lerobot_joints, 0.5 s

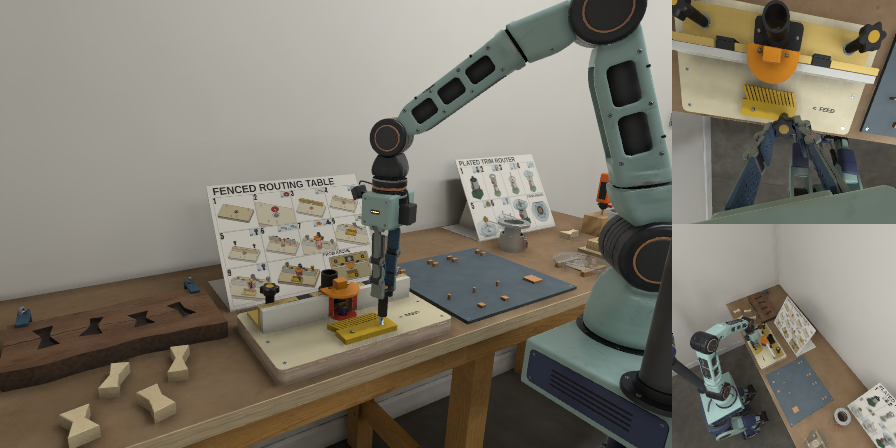R joints -47 13 -8 115 3 52 -167, 350 261 123, 0 0 -100, 40 -91 0, 33. Torso joints 284. Base. Camera -291 760 474, 82 -50 -28, -51 -86 2
{"j1.pos": -46.6, "j2.pos": 13.4, "j3.pos": -8.4, "j4.pos": 114.9, "j5.pos": 2.7, "j6.pos": 51.7, "j7.pos": -167.1, "grip.pos": 24, "t1.pos": 284.5, "forward.pos": 0.0, "left.pos": 0.0, "turn_left.pos": 0.0}

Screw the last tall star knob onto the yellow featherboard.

{"j1.pos": -45.6, "j2.pos": 14.4, "j3.pos": -7.4, "j4.pos": 115.7, "j5.pos": 2.8, "j6.pos": 49.8, "j7.pos": -171.5, "grip.pos": 0, "t1.pos": 284.5, "forward.pos": 0.0, "left.pos": 0.1, "turn_left.pos": 0.0}
